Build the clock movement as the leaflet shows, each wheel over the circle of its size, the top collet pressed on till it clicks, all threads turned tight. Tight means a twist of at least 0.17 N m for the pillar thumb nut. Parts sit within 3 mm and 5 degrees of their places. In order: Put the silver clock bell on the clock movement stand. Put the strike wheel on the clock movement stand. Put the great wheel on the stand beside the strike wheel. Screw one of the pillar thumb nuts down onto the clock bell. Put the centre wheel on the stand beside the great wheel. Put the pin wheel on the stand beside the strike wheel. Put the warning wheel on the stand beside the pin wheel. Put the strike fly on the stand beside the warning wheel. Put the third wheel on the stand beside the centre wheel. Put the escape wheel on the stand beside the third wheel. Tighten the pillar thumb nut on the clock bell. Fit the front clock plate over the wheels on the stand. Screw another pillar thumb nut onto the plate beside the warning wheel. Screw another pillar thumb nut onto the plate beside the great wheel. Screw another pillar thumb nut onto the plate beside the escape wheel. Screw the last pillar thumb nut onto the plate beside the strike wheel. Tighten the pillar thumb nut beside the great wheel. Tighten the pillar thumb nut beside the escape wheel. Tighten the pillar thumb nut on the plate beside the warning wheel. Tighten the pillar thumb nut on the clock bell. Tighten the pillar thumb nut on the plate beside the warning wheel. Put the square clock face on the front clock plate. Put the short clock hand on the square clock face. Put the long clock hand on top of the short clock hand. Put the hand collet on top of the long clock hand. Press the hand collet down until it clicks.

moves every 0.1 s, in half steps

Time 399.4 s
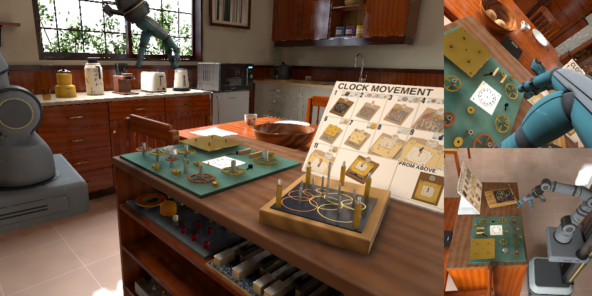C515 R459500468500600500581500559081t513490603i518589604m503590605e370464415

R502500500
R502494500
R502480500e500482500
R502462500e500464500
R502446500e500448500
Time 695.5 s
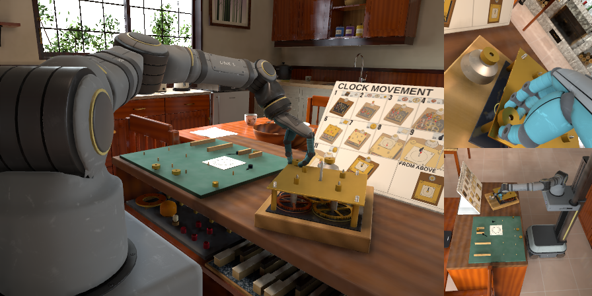C515 R546554431501600502579500439016t511522605i520551606m505549605e465500392

R501496508498496500500t501502500i500499500m500499500
R501488510498490500500t500499500i500501500m500501500
R499480508498482500500t500499500i500501500m500501500
R499476506498460502500t500498500i500502500m500501500
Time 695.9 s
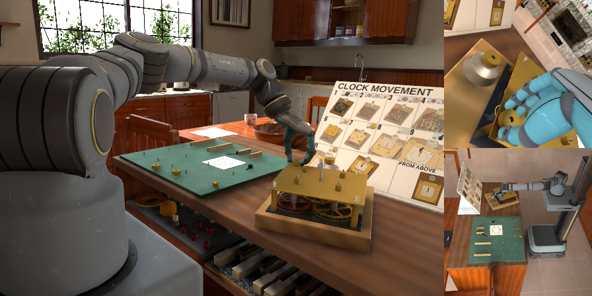C515 R546553432501600501581500441020t511521605i520553606m505552606e465499392

R497478504498434502500t500498500i500503500m500501499
R498486502498404502500t501494500i500509500m500507499
R498494498500380500500t501496499i500508499m500509499
R501500496500366500500t502499500m500507500
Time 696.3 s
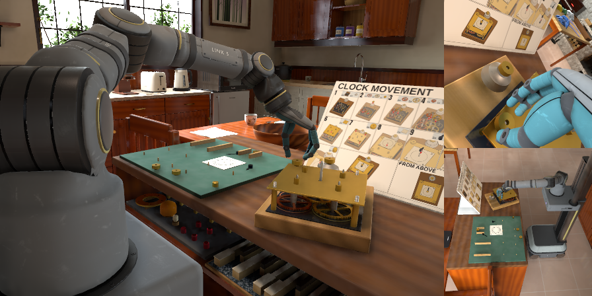C515 R546550433499600501598501482030t511516605i520560606m505558605e458488389

R501504496500360498500i500502499
R501504496500364498500t501501500
R500500500503370496500m501500500
R500492502503374494500
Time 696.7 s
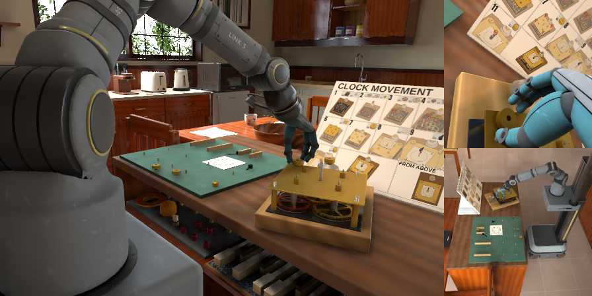C515 R545552432498600500585502553032t512517605i520561605m505561605e470468375

R501486504505376495500
R504484503505374497500e630500409
R506484503506368499500e618530438
R506490503506362501500
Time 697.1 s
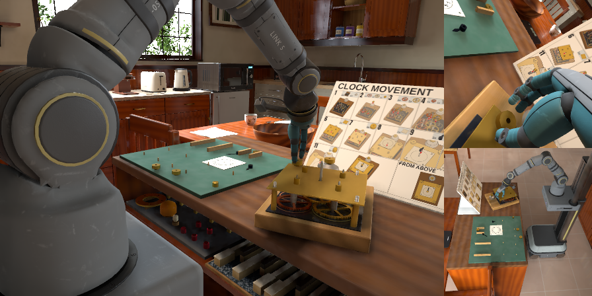C515 R545551433500600499541501591032t512517604i520561605m506561605e490465360

R506494501506356503500
R506500499504360503500
R505506495502374502500
R503514492500400502500
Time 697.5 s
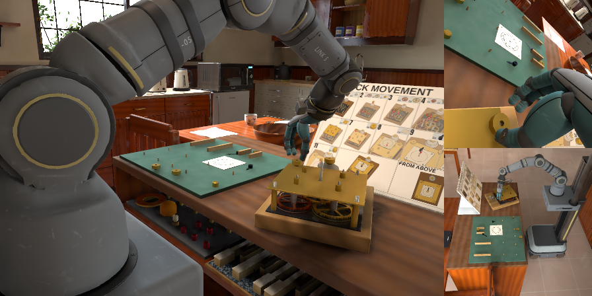C515 R545550434500600501459499591032t512517604i520562605m506561605e505479360

R503522492500432502500
R501524494500460502500
R501518496
hold
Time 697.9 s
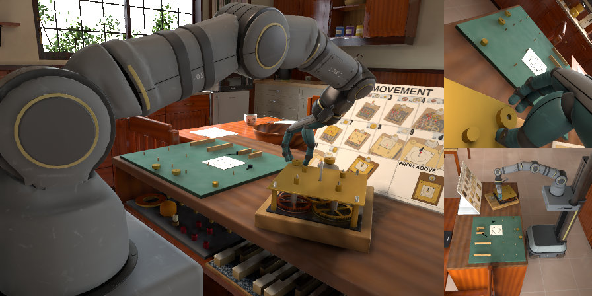C515 R546553433499600501433499574032t512517604i520562605m506561605e509492364

hold
hold
hold
Rt500505500i500496500m500495500
R500500500500502500500i500495500
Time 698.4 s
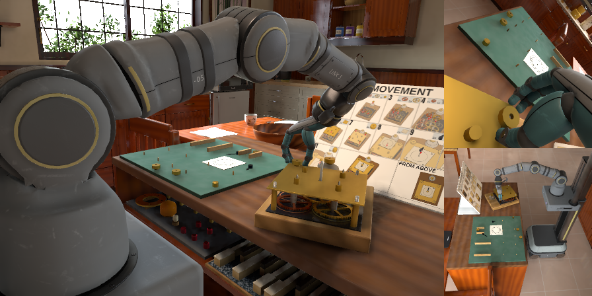C515 R546554433499600501433499574028t513519604i520560605m506559605e509492364

Rt500505500m500495500
R500500500500506500500t500505500i500495500m500495500
R500498500500522500500t500499500i500495500m500495500
R500498500500544500500i500495500m500495500
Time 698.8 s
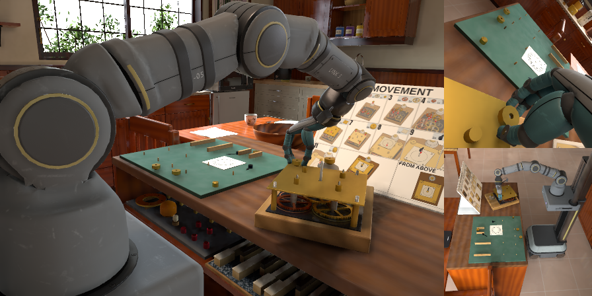C515 R546554433499600501437499578021t512520605i520554605m506553605e509491364

R500498498500570500500i500495500m500495500
R500500498500588500500i499500500m500495500
R501500496500598500500t501505499i499499499m500498499
R501500496500602500500t502512498i499497499m499497498
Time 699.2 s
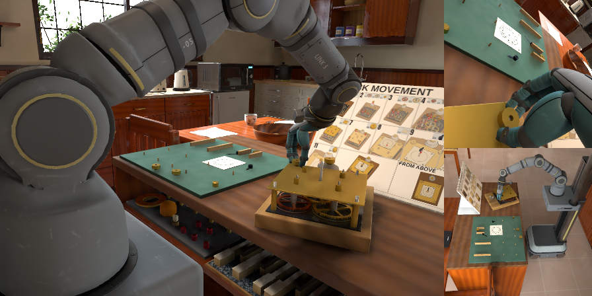C515 R546554433499600501478499598020t512519605i520553605m506551606e504477359

R501500496500604500500t502517496i499493498m499494497
R498498498500604500500t503518495i499492497m499493496
R498500498500604500500i499491497m500492496
R498500500498604500500
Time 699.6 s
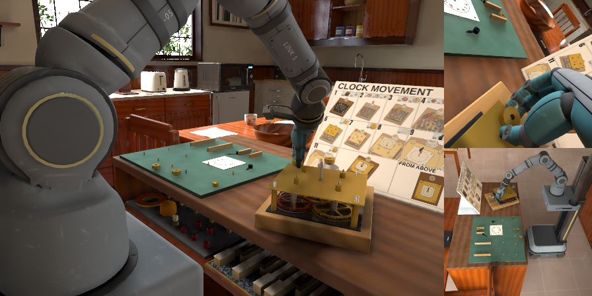C515 R546554432499600501528499596016t510523604i520552605m505550605e494467358

R498500500498604500500
R498502500500604500500m499491497e366508596
R498500500500604498500
R498500502500604498500
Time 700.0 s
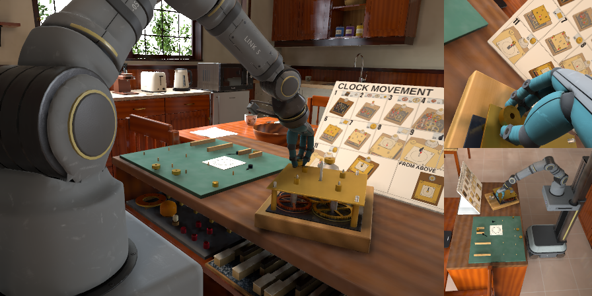C515 R546554432499600501580500560015t510523604i521552605m505550605e476466371

R497498504499604496500
R497496504499604496500
R495496505499606496500
R497496506499606496500
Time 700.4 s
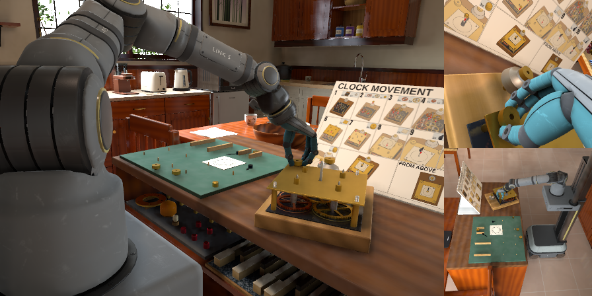C515 R546554432500600501600500508016t511522604i521551605m505550605e457482386

R497496506498606498500t505516495i498491497
R497498506496602497500
R497498506496592497500
R495498505496578497500
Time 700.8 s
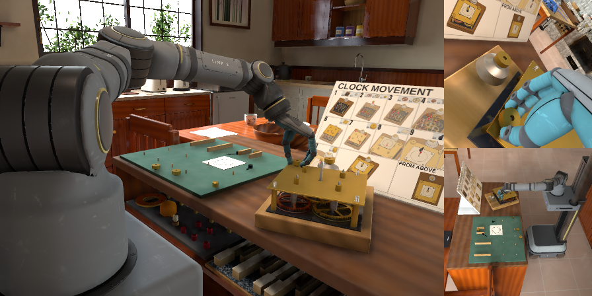C515 R546554432501600500589499455016t509522604i521551605m505550606e459497392

R497498506498554500500t507517496
R497498506
hold
hold
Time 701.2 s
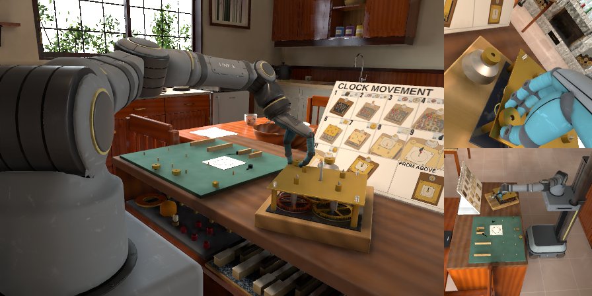C515 R546554432501600500579499439016t509523604i521551605m505550606e465502392

Rt508516495m500491495
hold
R502500500500500500500
hold
hold
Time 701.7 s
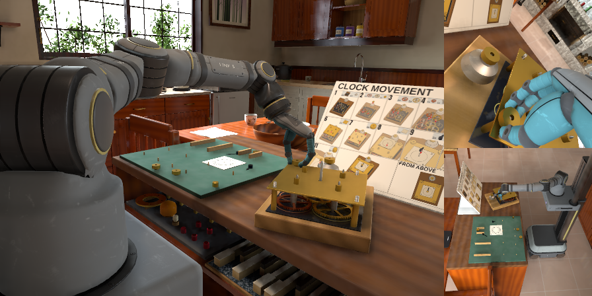C515 R546554431501600500579499439016t510522604i521551605m506550605e465502392

hold
R499498506t507515496m499493497
R499496508498496500500t503507499i499496499m500497499
R499488508498490500500t500499500i500501500m500501500
R499480508498482500500i500501500
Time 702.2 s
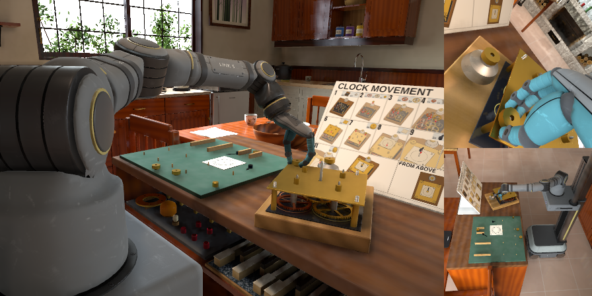C515 R546554432502600500580499440018t510521604i521552605m506551606e465501392

R497476506498460500500t500498500i500502500m500501500
R497478504498434500500t500498500i500502500m500501499
R498484502498402502500t500496500i500504500m500502499
R498494500500378502500t501496500i500507500m500508499
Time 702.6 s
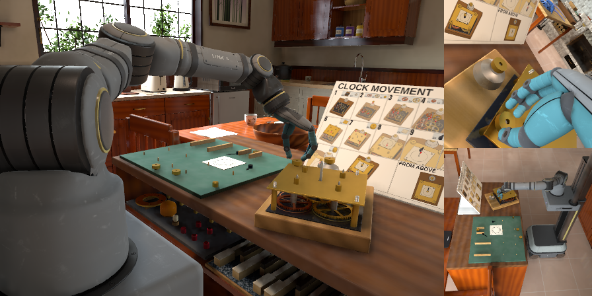C515 R546550433501600500594499465023t510519604i521555605m506554605e458494391

R501500496500364500500t502498500
R501504494500360500500
R501504496499362496500i499502500
R500500498499368496500t501501500
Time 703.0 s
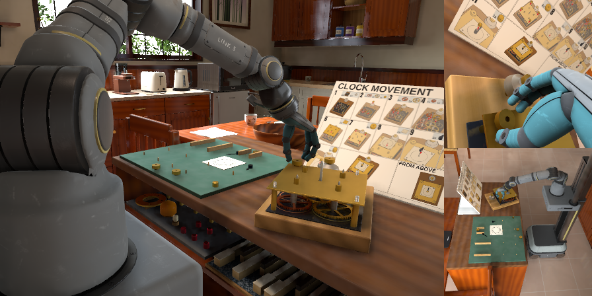C515 R546551432499600500596501529031t512517604i521560605m506561605e463473380

R500492502501372494500
R501484504503376494500e643460388
R503482505505374497500e630494409
R505484505506368499500e616526437
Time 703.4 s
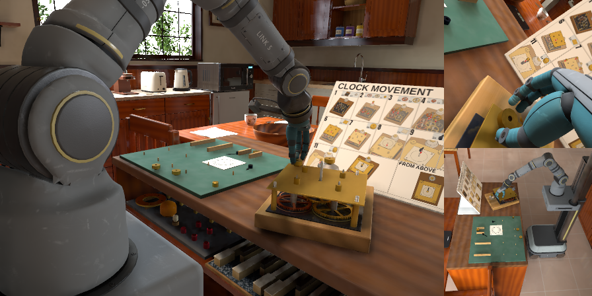C515 R545551432502600499548500588031t512518604i520561605m506561605e485464363

R506490503506362501500
R506494501506358503500
R506500497504360503500
R505508495502374502500
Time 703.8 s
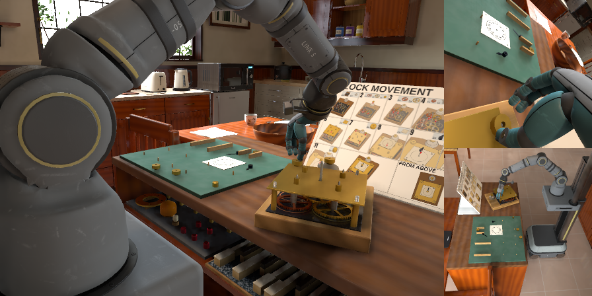C515 R545550434502600502475499597031t512518604i520561605m506561605e501474359

R505514493502398502500
R503522492500432502500
R501524494500460502500
hold
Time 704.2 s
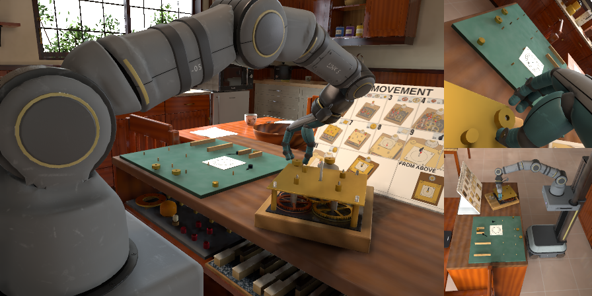C515 R546552433500600502436498577031t512518604i520561605m506561605e508489364

hold
R500502500
hold
hold
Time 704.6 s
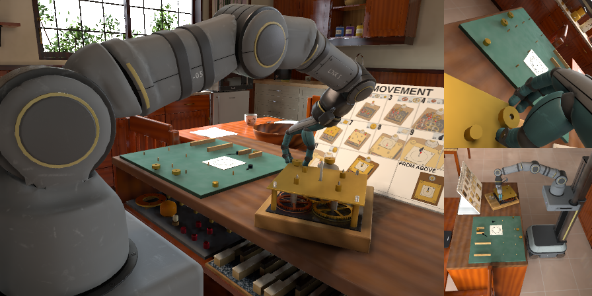C515 R546554433499600502432498573031t512518604i520561605m506561605e508491364

Rt500502500i500499500m500499500
R500500498500502500500t500505500i500495500m500496500
hold
R500500500500506500500t500505500i500495500m500496500
R500500500500524500500t500499500i500495500m500496500
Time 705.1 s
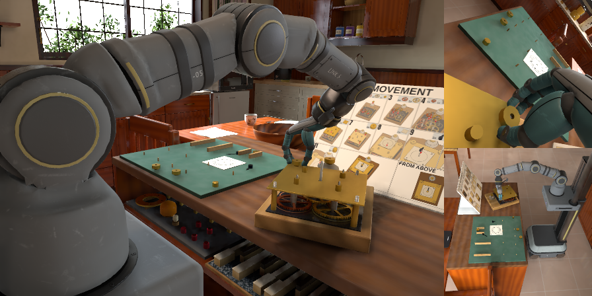C515 R546554433499600502433498574024t512521605i520556605m506557605e508491364

R500500502500546500500i500495500m500496500
R500500500500572500500i500495500m500496501
R500500498500590500500t501500500i500499500m500496501
R501500496500602500500i500501500m500495500
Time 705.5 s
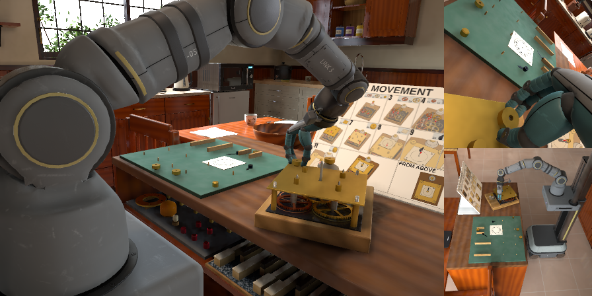C515 R546554433500600502459498591022t511518605i520552606m506553606e505480360

R501500496500608500500m500494500
R501500496500610500500m500494500
R500500498500610500500t501505499i500497499m500498499
R501502496498608500500t502512498i499494499m499495497
